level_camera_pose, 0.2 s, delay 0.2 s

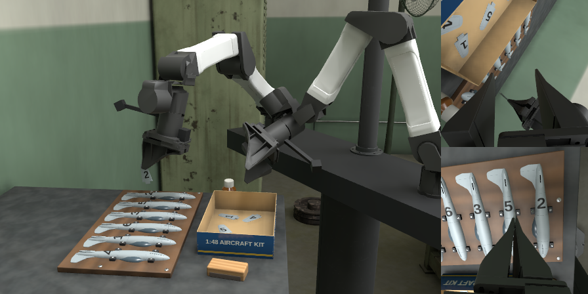R -186 347 1049, -22 97 -4, 31 11 94, 1. L 63 350 990, -78 37 -50, 0 -81 -59, 50. Camera 458, 0 28 96, 100 1 0
R454587512478597496531511594001 L516588497422537450500419441050

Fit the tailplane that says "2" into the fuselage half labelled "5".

R445589513463593505516501599000 L516587495423537448501419441050
